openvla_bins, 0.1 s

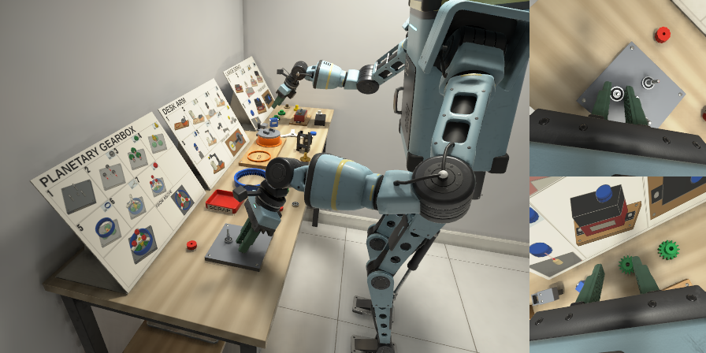R 60 -359 1630, -48 59 65, 49 -43 76, 45. L -53 163 798, -48 82 31, -26 -47 84, 21. Base. Camera 576, 0 -87 -49

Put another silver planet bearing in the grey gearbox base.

128 128 128 128 128 128 103 128 129 129 128 128 128 20 128 128 128
